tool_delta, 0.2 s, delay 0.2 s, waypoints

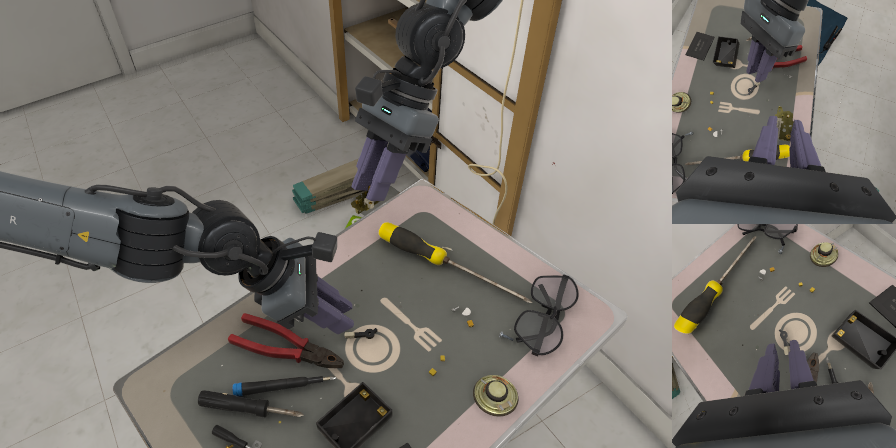R -44 632 438, 58 82 3, 5 0 -100, 18. L 7 531 576, -39 85 -36, -62 5 78, 21. Base. Camera 686, -6 72 69, 100 8 0

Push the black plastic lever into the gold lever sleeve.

R500500518500500500500 L500500499500500500479 B500500500
